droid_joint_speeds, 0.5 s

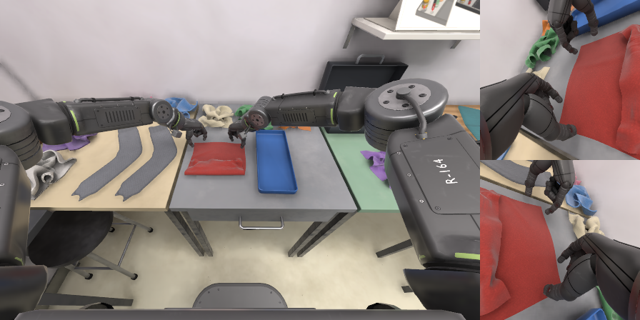R joints 101 15 -121 76 97 -29 17, 617 13 816, 0 1 -100, 71 70 1, 26, tips 13 12 105, 13 66 105, 5 36 63, -8 34 55, -18 33 50. L joints 101 38 -121 80 116 -31 -18, 622 164 817, 0 -1 -100, -69 72 -1, 27, tips 13 -12 105, 13 -67 106, 5 -36 62, -8 -34 55, -18 -33 50. Torso joints 602. Base. Head 0 49. Camera 132 1 1269, 66 0 -75, 0 -100 0

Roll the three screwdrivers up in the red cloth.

[-0.27, 0.04, 0.31, -0.20, 0.25, -0.12, -0.79, 0.68, 0.000, 0.000, 0.000, 0.000, 0.000, 0.000, 0.000, 0.000, 0.000, 0.000, 0.000, 0.000, 0.000, 0.000, 0.000, -0.29, -0.04, 0.34, -0.27, 0.22, -0.23, -0.67, 0.66, 0.000, 0.000, 0.000, 0.000, 0.000, 0.000, 0.000, 0.000, 0.000, 0.000, 0.000, 0.000, 0.000, 0.000, 0.000, 0.000, 0.000, 0.000, 0.000, 0.00, 0.00]
